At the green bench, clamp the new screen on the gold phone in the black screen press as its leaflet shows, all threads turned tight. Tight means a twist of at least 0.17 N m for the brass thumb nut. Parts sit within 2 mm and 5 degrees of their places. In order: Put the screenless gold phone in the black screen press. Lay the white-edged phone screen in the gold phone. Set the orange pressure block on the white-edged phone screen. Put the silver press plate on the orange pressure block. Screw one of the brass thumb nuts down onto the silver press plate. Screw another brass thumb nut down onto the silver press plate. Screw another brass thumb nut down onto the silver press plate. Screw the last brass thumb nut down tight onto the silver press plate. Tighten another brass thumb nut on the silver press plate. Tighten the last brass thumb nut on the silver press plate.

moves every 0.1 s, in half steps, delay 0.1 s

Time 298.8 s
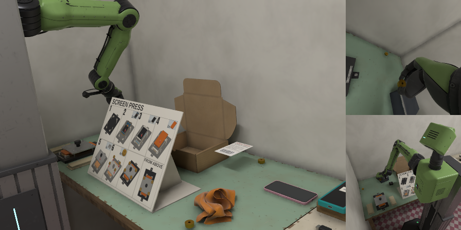C516 R431602632532594511499489599017t515531624i524563625m506562624r490543555e455500580

B488500538
R499498498 B483499556
R497496500 B480499568
B479498570
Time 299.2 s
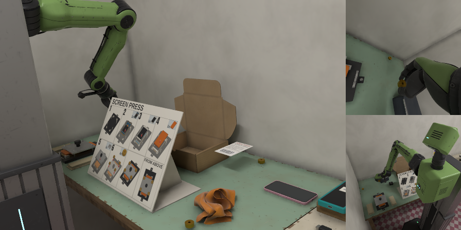C516 R422602634531594513491489599017t514531624i524563625m506562624r490543555e450500583

B481499564
B485499551
B492499530
R500502500
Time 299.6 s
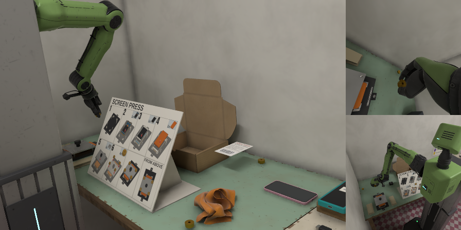C516 R402602636529594518475489596017t514531624i524563625m506562624r490543555e438499592

R502502499
hold
hold
R500498500
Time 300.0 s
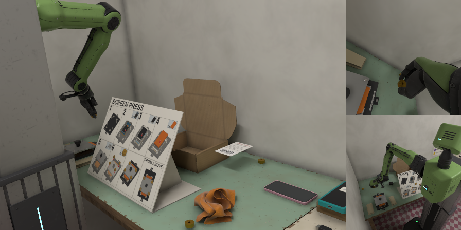C516 R399602636528594519472489596017t514531624i524563625m506562624r490543555e437500592

hold
hold
R501502497 B500500500
R503512483495502504500
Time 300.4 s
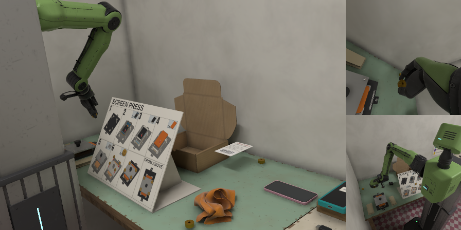C516 R400602636528594519473489596017t514531624i524563625m506562624r490543555e437500592

R509526465490506511500
R509542448486510517500
R508552435481512522500
R500556426481512526500
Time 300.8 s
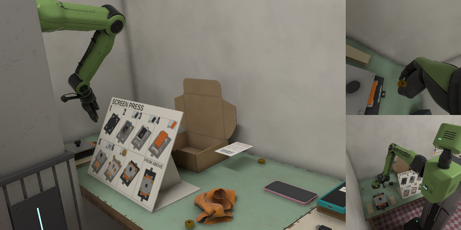C516 R401607630523597512477493597017t514531624i524563625m506562624r490543555e442505586

R494552428481510526500
R490540443486508522500
R492524462490504513500
R493512479494502507500
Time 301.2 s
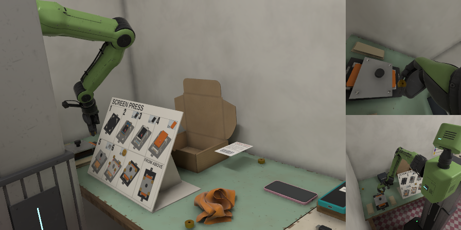C516 R400617616506600498485502599017t514531624i524563625m506562624r490543555e450516573

R496506491497502503500
hold
hold
hold
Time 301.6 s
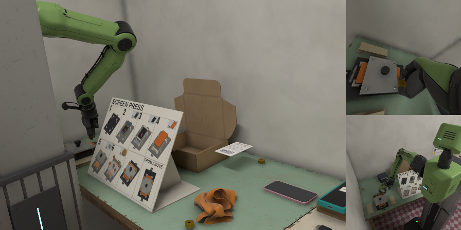C516 R399619613503600496486504599017t514531624i524563625m506562624r490543555e451519570

hold
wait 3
R498508496501504502500
R496518491501508502500
R494524492503510501500
